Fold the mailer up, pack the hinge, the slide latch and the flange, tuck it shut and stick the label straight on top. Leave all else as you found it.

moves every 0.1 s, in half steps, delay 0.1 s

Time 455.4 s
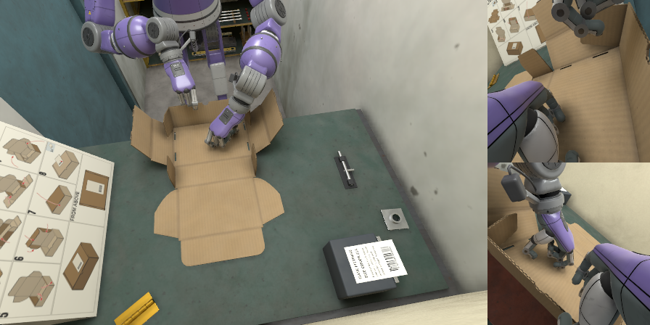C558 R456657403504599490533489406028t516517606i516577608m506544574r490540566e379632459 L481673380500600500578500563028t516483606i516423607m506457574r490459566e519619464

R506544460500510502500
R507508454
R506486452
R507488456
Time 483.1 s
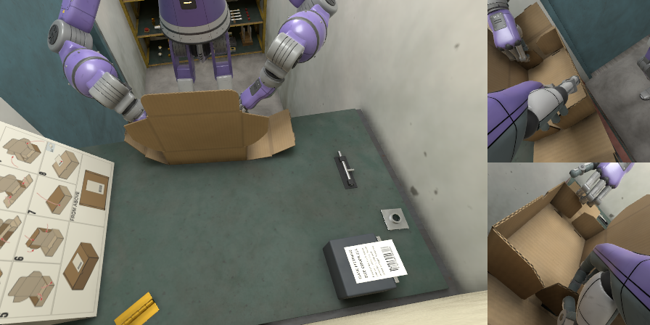C558 R441661368499597477600501500000t518537605i519551607m506545562r490543556e369615431 L510652392523597504595476518000t564404580i524414609m505416611r487422605e555609455

L499470494500504500500i500501499
L499472476500512500500i499503498
L498484468502518500500i499504497
L497496476502514500500i500504497
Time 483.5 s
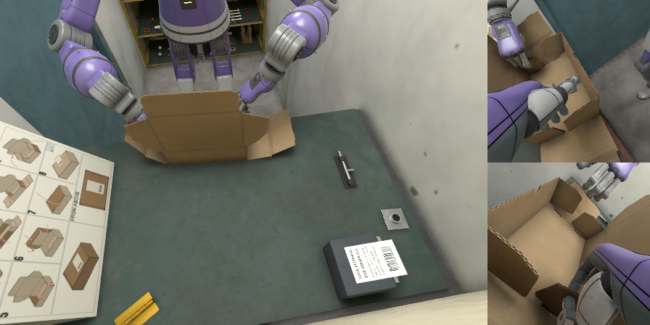C558 R441661368499597477600501500000t518537605i519551607m506545562r490543556e369615431 L509647389524597503596476511000t564404580i523417607m505416611r487422605e553607451

hold
L499502496
hold
L500506498
L504524501
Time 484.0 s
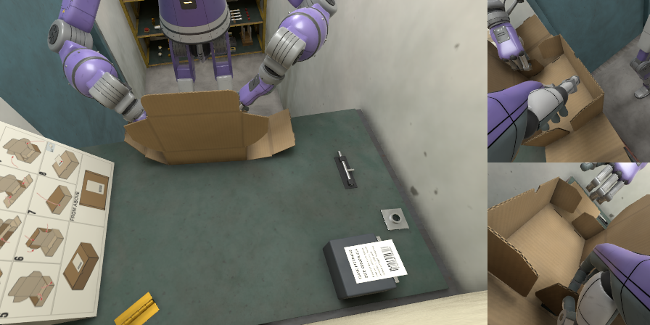C558 R441661368499597477600501500000t518537605i519551607m506545562r490543556e369615431 L509646388524597502597476508000t564404580i524419605m505416611r487422605e552607449

L507542503500498500500
L501540496
L496524489
L492514481
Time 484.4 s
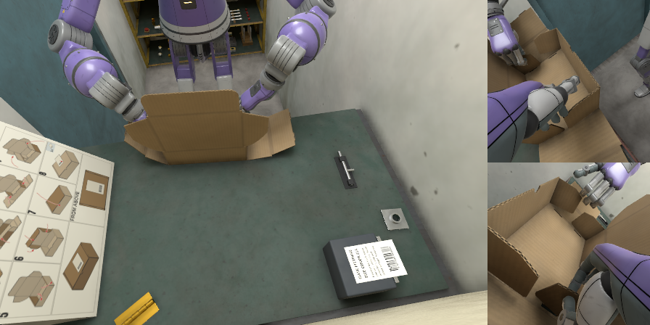C558 R441661368499597477600501500000t518537605i519551607m506545562r490543556e369615431 L510653388524597502597476509000t564404580i523420605m505416611r487422605e551609450

L492514483
L495516485i499500500
L499516486
L502520487
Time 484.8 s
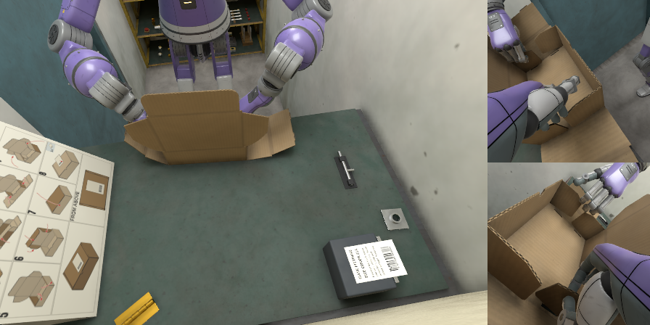C558 R441661368499597477600501500000t518537605i519551607m506545562r490543556e369615431 L508655384524597502597476509000t564404580i523421605m505416611r487422605e549610448

L500520490i500498500
L500516492r500499501
Li501497501
Lm499498501r499497502
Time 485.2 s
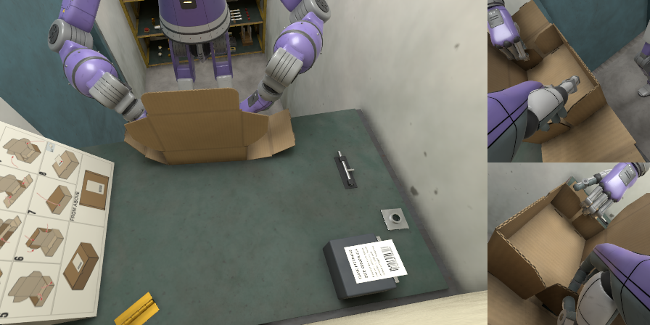C558 R440662368499597477600501500000t518537605i519551607m506545562r490543556e369615431 L508656383523597502597477509000t564404580i522421604m506417610r488424604e548610448

hold
R499502496500500500500 Li501498502r498496502
Lm499498502
Li501497502r498495503
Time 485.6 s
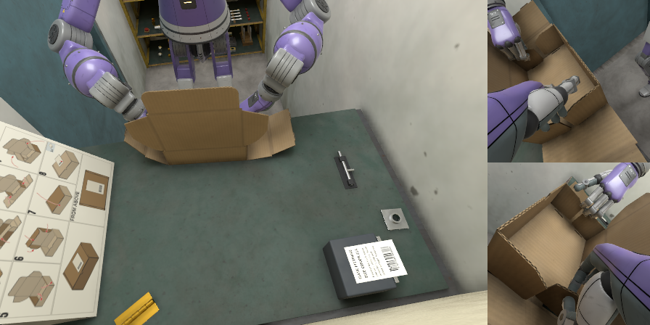C558 R441661368499597477600501500000t518537606i519551608m506545562r490543556e369615431 L508656383522597501597478509000t564404580i523420604m505417610r488424605e548610448

R501504496 Lm498498502r498495503
R502502498 L504514497i501498502m498497502r498494503
hold
R500502498 Lr498494502
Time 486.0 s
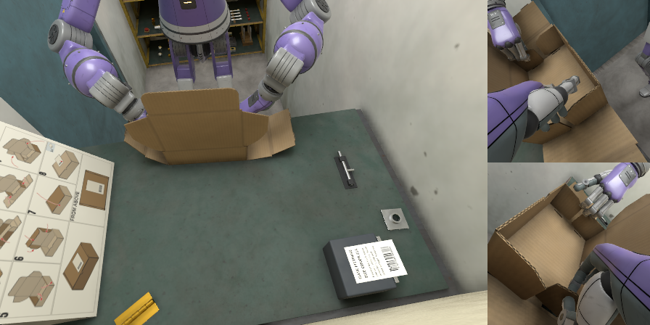C558 R441661368499597477600501500000t518537606i519551608m506545562r490543556e369615431 L508656383522598501597478509000t564404580i523419605m505416611r487423605e548610448

Lm499498502
Rt501517489i504484488
R499506496t501509495i502492495 Lr498494502
R497510495t500499500i500499500 L504518497
R497512495i500501500 L504520497i502498501r497494502
R497512495502500502500t500498500i500502500 Lm499499502
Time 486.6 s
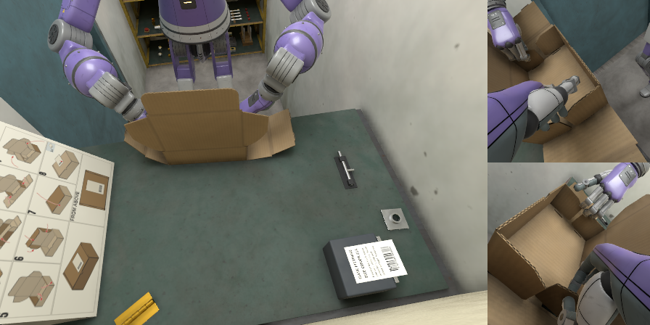C558 R440662368499597477600501500000t518536606i519551608m506545562r490543556e369615431 L508656383522598501597478509000t564404580i523420605m505415611r487422606e548610448

Rt500498500i500503500 Lr497493502
R501500496t500496500i499504500 Lm499499503
R501476496t499491501i498511500m500498504r500498504 Lr498493503
R501436496i498511500m500499506r500499505
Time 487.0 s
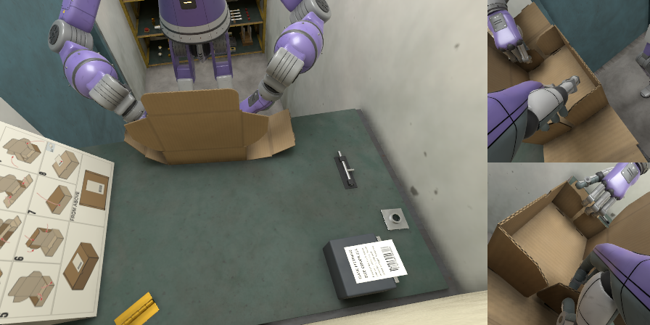C558 R440663368498598478600502500002t518533606i519555608m506545562r490543556e369615431 L508656383521598501597479509000t564404580i524420605m505416611r487423605e548610448

R502406498t499497500i499508500m500499506r500499505
R499398504t500501500m500500506r500499505 Li500498501
R488406511502504502500t500502500m500500506r500499505 Lr498492502
R466418513507510505500m500500505r500499504 Li500497501
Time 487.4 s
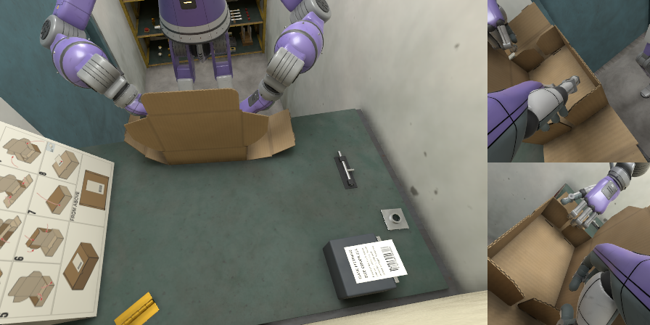C558 R440644369498597477600502500011t517528606i517565608m506544570r490541563e366608428 L508656383521598501597479509000t564404580i523420605m505416611r487423606e548610448

R442438516514516507500m500500502r500499502
R419460514518522511500m500500502
R409474513521524512500m500500501 Li501498501
R404480511521526512500 Lm499500502r498492502
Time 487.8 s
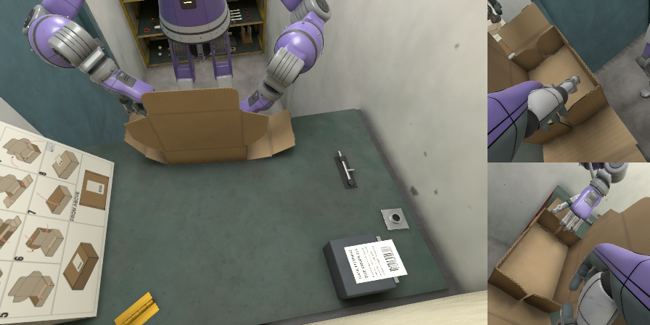C558 R426632373490599487599508487011t517529607i517565608m506544574r490540566e357602430 L508656383521598501597479509000t564404580i523419605m505415611r487422606e548610448

R404480511521526512500
R406480511521526514500
R428484507517520511500 Lr498491502
R465494501
